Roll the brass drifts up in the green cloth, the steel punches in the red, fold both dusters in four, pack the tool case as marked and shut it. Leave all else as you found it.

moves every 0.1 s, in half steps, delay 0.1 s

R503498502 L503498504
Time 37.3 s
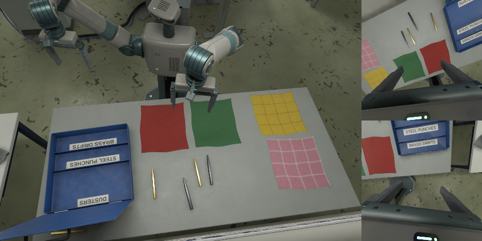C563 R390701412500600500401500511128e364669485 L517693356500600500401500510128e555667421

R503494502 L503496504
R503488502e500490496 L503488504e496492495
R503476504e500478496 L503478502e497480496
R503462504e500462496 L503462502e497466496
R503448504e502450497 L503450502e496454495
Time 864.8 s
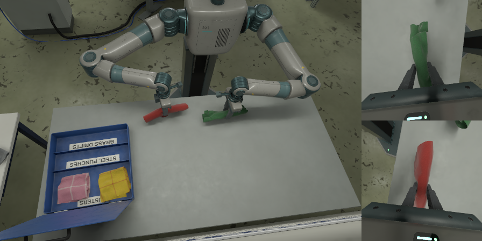C563 R489772394500600500529500404031e409706419 L575774396500600500479500598039e659716406

R554466445498496499500e550484443 L528460520500490500500
R554466445498496499500e557486443 L528460520500490500500
R554466445500494500500e554486445 L529462521500490500500
R554466445 L530462519500488500500
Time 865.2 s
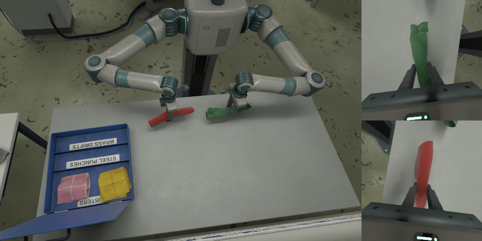C563 R497768386500600500531500405031e417704410 L579769398500600500474500597039e663713408

R554466445 L529462521500488500500
R553466447497496501500 L528462520500490500500
R552466449497496501500 L528462520500490500500
R543470455498496499500 L524468518500492500500
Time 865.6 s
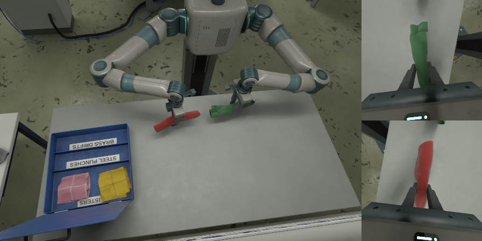C563 R504763377500600500533500406031e425702403 L583764401500600500468500595039e667710410

R536474465500496500500 L519472515
R523482479 L513482510501496498500
hold
hold
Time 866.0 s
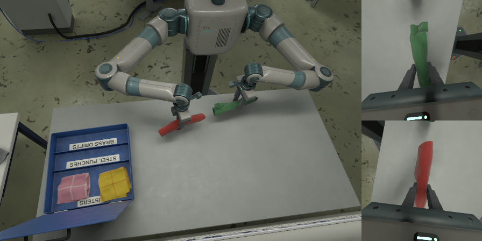C563 R509760371500600500535500406031e430701399 L586761403500600500465500594039e669708411

L500494504
hold
R501496503
L501496503499500502500
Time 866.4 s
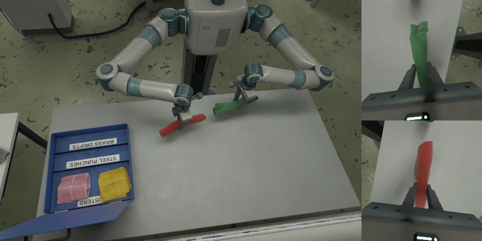C563 R510760371500600500535500406031e430701399 L586760403500600500465500594039e669708411

hold
hold
R498496503
hold
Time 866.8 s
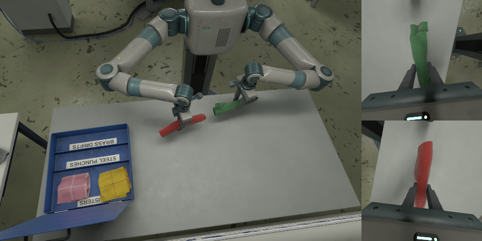C563 R510760371500600500535500406031e430701399 L586760403500600500465500594039e669708411

hold
hold
hold
B500499500
B503492498
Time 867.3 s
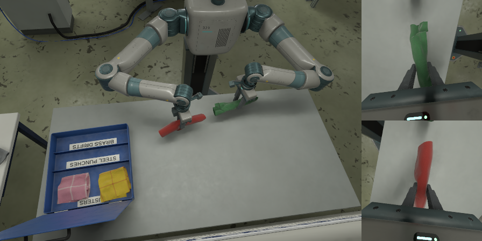C563 R509760371500600500535500406031e430701399 L586760403500600500465500594039e669708411

R501496503 B507478496
B512462493
B515451491
B517446489
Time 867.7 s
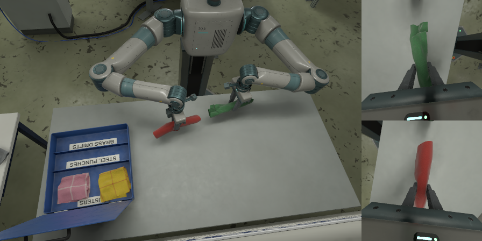C563 R495760366499600500533500406031e415701396 L573761397499600500467500594039e655708403

B517448489
B514455491
B510469493
B504485497
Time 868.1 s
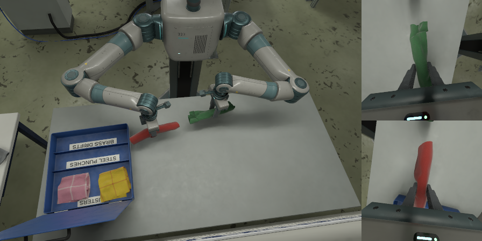C563 R471761359501600500531500405031e394701391 L549761387500600500469500595039e634708393

hold
B500501500
B501500499
B501498499
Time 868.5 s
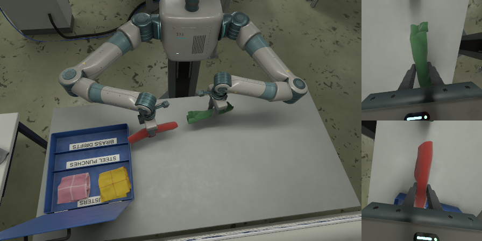C563 R473759360499600499531500405031e394700391 L551760388499600500469500595039e633708392

B501496499
B501495500
B501495500
B501496499
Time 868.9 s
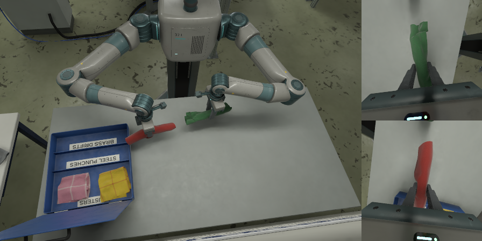C563 R469760359500600500530500405031e391701391 L547760387500600500470500595039e631708391

B502496499
B502495499
B502493499
B502493498
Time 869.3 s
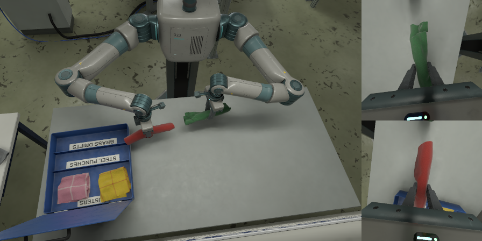C563 R467760358500600500530500405031e389701391 L546761386500600500470500595039e629708390

B503493498
B503492499
B503492499
B502491499
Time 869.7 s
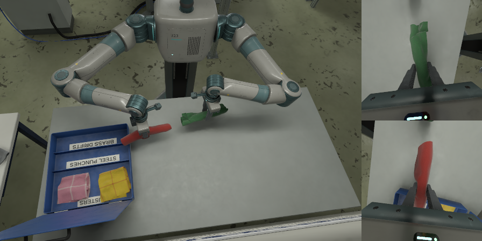C563 R464760357500600500530500405031e386701390 L542760384500600500470500595039e625708388

B502491498
B503490498
L500494504 B504491498
B503490498
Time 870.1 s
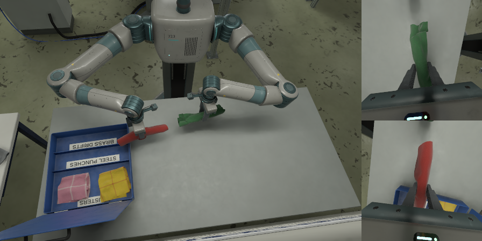C563 R459760356500600500529500404031e381701389 L537760383500600500471500596039e621708386

B503490498
B503489498
B504490498
B503489497
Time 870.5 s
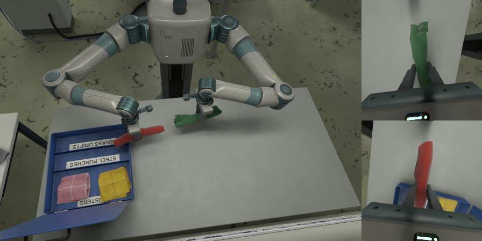C563 R454760355500600500529500404031e376701388 L533760381500600500471500596039e616708384

B504489497
B504489498
B504489498
B503489498
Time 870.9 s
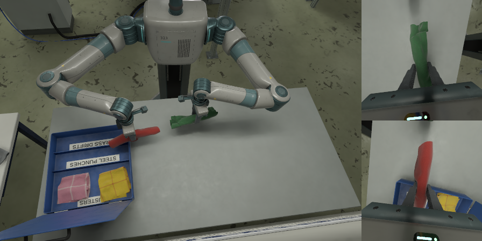C563 R449760353500600500528500404031e371701387 L527760379500600500472500596039e611708381

B503489498
B503489498
B504489497
B504489498
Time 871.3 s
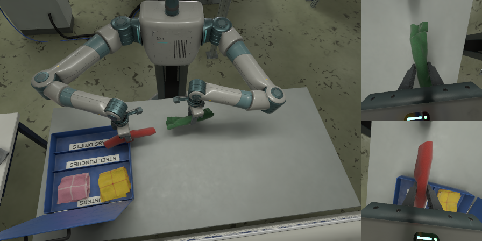C563 R443760352500600500527500404031e366701387 L522760378500600500473500596039e606708379

B504489498
B503490498
B503490498
B503490498
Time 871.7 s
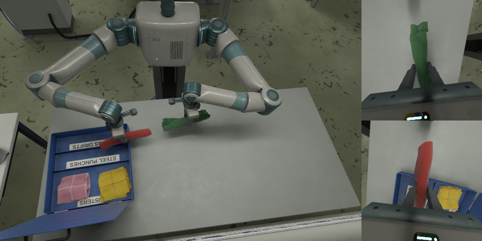C563 R438760351500600500527500404031e361701386 L517760376500600500473500596039e601708377

B503490498
B503491498
B503491498
B503492498
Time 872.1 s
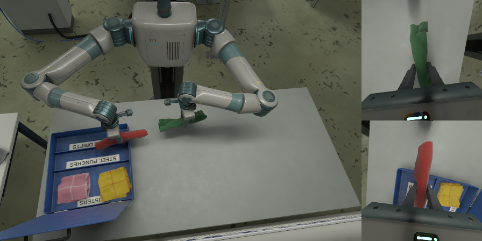C563 R433760350500600500526500404031e357701385 L513760374500600500474500597039e596708375

B502492498
B502493499
B502493499
B502494499
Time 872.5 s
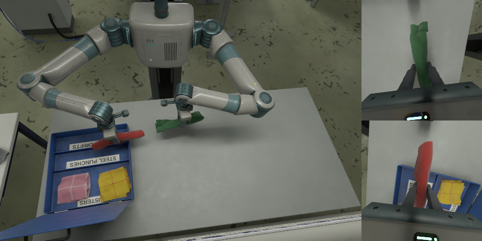C563 R430760349500600500526500403031e353701385 L509760373500600500474500597039e593708374

B502494499
B502494499
B502495499
B501496499
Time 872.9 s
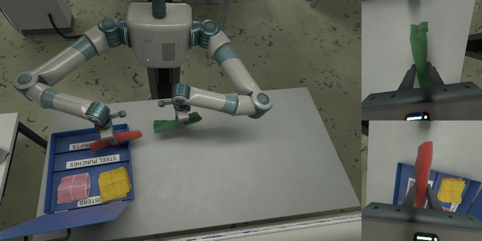C563 R427760348500600500526500403031e351701384 L507760372500600500475500597039e590708372

B501497499
B501497499
B501497500
hold
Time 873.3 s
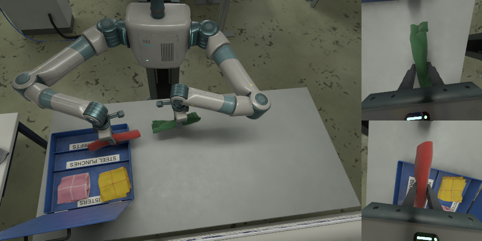C563 R426760348500600500525500403031e349701384 L505760372500600500475500597039e589708372

hold
hold
B501499499
hold
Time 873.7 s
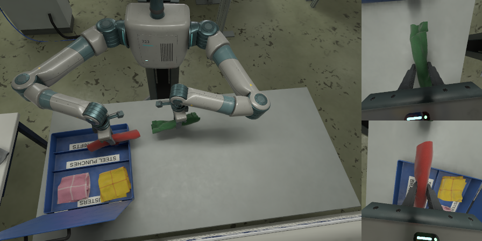C563 R426760348500600500525500403031e349701384 L505760372500600500475500597039e588708372

B501498499
R501496503500500500493 B501497500
R501500503500500500493 B501495499
R501498503500500500493 B500501500
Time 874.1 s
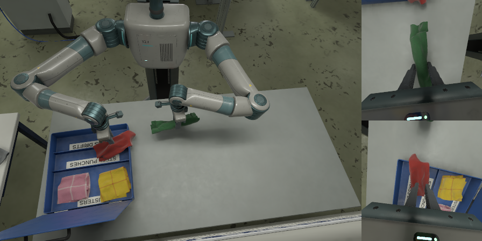C563 R424760347500600500525500403018e348700384 L504760371500600500475500597039e587708371

R499498502500500500493
R503496504500500500495
hold
hold
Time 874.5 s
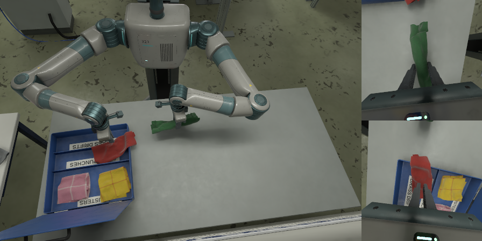C563 R425760348500600500525500403010e348700384 L505760371500600500475500597039e588708371

hold
hold
hold
hold
